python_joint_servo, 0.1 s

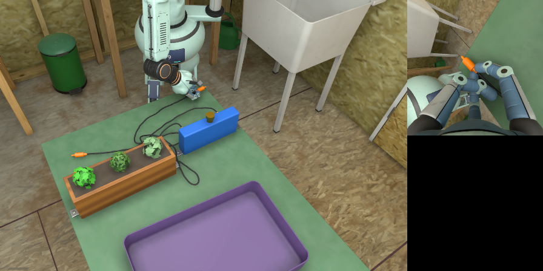R joints 2 37 115 42 55 18, 314 122 817, -38 55 -74, 42 -61 -67, 16, tips 0 28 101, 9 2 143, -9 3 142. Torso joints 247. Base. Camera 1308 81 1723, -64 5 -77, 3 100 4
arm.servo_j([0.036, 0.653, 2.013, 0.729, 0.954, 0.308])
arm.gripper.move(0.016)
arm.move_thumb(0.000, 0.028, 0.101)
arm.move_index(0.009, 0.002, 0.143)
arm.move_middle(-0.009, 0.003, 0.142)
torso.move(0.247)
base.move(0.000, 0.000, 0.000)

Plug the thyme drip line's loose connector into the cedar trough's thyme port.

arm.servo_j([0.045, 0.608, 2.024, 0.722, 0.978, 0.337])
arm.gripper.move(0.001)
arm.move_thumb(0.000, 0.028, 0.102)
arm.move_index(-0.002, 0.002, 0.138)
arm.move_middle(0.002, 0.002, 0.137)
